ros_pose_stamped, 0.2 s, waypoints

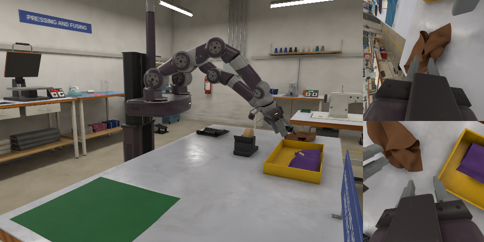R 650 -99 927, 44 21 -87, 44 -90 0, 50. L 689 37 918, 75 -30 -58, -63 -8 -77, 25. Base. Camera 594 -1331 1195, -33 93 -19, 94 33 0
right_pose: {position: {x: 0.6498, y: -0.0991, z: 0.9272}, orientation: {x: -0.943, y: -0.217, z: -0.247, w: 0.056}}
right_gripper: {position: 0.0499}
left_pose: {position: {x: 0.6894, y: 0.0373, z: 0.9182}, orientation: {x: -0.607, y: 0.651, z: -0.413, w: 0.193}}
left_gripper: {position: 0.0253}
base: {forward: 0.0000, left: 0.0000, turn_left: 0.000}

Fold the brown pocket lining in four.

left_pose: {position: {x: 0.6907, y: 0.0371, z: 0.9181}, orientation: {x: -0.607, y: 0.651, z: -0.413, w: 0.193}}
base: {forward: 0.0001, left: 0.0000, turn_left: 0.000}
